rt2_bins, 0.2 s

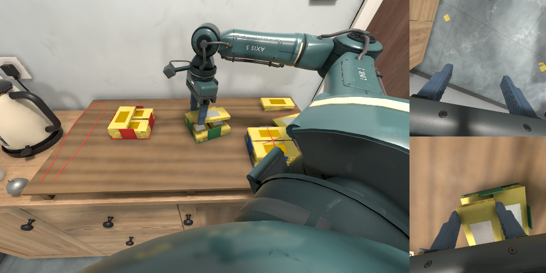R 403 -340 950, 6 13 -99, 93 -38 1, 55. L 248 398 1042, -1 0 -100, -87 50 0, 76. Base. Head -45 45. Camera 87 -57 1278, 50 -50 -71, -71 -71 0

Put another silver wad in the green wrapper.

0 125 128 119 128 128 129 134 128 128 128 128 128 128 78 128 128 128 128 128
